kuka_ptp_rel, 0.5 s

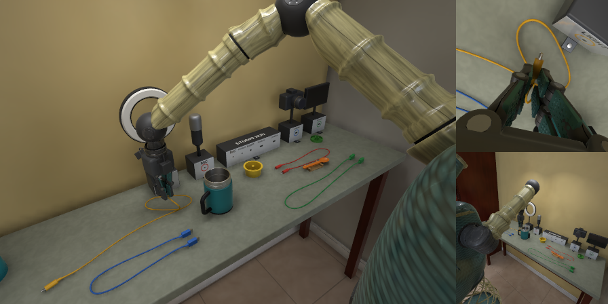R joints 124 10 35 90 -46 -51 47, 805 -20 80, 1 0 -100, 0 -100 0, 11. Torso joints 640. Base. Camera 162 316 624, 61 -61 -51, -72 -69 -4

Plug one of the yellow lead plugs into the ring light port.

PTP_REL {A1 -0.36, A2 1.36, A3 -4.23, A4 -1.00, A5 2.18, A6 2.17, A7 5.76}
GRIP(0.5)
